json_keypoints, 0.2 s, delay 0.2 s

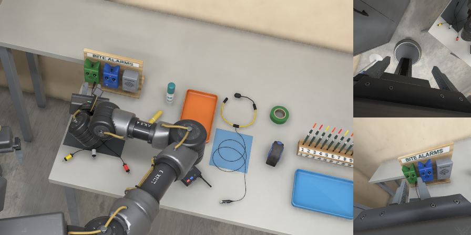R 648 -278 149, 92 -16 -37, -22 -97 -10, 28. L 316 -19 375, 0 0 -100, 0 -100 0, 110. Camera -370 -240 1686, 49 -16 -86, -17 -98 8
{"right": {"points": [538.5, -258.6, 193.1, 653.5, -255.1, 151.5, 643.2, -301.6, 146.5]}, "left": {"points": [315.9, -19.6, 494.6, 316.0, -84.4, 374.5, 315.9, 45.6, 374.7]}}

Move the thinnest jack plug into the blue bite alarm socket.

{"right": {"points": [551.0, -236.6, 144.1, 669.9, -249.0, 118.0, 655.1, -294.6, 116.5]}, "left": {"points": [316.3, -18.4, 494.9, 316.3, -83.4, 374.9, 316.2, 46.6, 374.9]}}
